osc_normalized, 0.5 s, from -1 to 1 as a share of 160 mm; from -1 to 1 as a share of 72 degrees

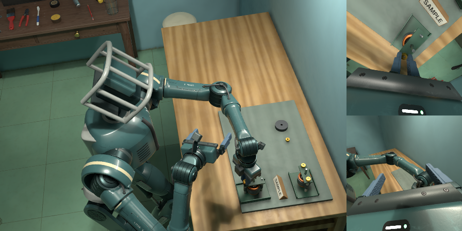R 385 -50 432, 22 94 -25, 96 -17 21, 110. L 496 1 116, -1 0 -100, 72 -70 -1, 16. Base. Camera 596 -992 1635, -22 63 -75, 97 23 -10

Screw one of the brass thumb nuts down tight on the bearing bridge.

[0.000, 0.000, 0.000, 0.000, 0.000, 0.000, -1.00, 0.000, -0.002, 0.000, -0.006, 0.000, -0.789, 0.82, 0.000, 0.000, 0.000]
